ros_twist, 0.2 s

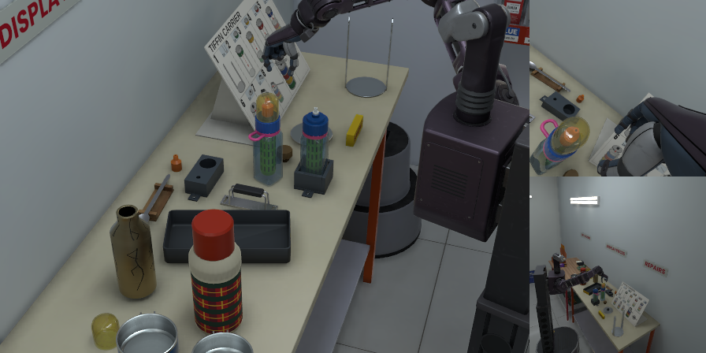R 540 -109 1131, -1 0 -100, 99 16 0, 24, tips 13 14 105, 13 66 106, 5 36 62, -8 34 55, -18 33 50. Base. Camera -338 1240 2030, 45 -66 -60, -83 -56 -1

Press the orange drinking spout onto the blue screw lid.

twist: {linear: {x: 0.022, y: -0.003, z: -0.014}, angular: {x: -0.02, y: 0.00, z: 0.03}}
gripper: {position: 0.025}
thumb: {thumb_x: 0.000, thumb_y: 0.000, thumb_z: 0.000}
index: {index_x: 0.000, index_y: 0.000, index_z: 0.000}
middle: {middle_x: 0.000, middle_y: 0.000, middle_z: 0.000}
ring: {ring_x: 0.000, ring_y: 0.000, ring_z: 0.000}
little: {little_x: 0.000, little_y: 0.000, little_z: 0.000}
cmd_vel: {linear: {x: 0.000, y: 0.000}, angular: {z: 0.00}}
